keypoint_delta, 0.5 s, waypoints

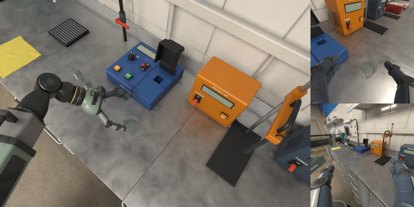R 173 416 -326, -19 19 96, 98 2 19, 126, tips 0 -75 146, 12 74 147, -12 74 147. L -87 597 296, 81 59 -2, -2 0 -100, 105, tips 0 61 146, 12 -60 147, -12 -60 147. Camera 721, 4 87 48, 100 -4 0

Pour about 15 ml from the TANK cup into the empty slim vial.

R500500500 L487514489494494487514495476t500500500i500500500m500500500
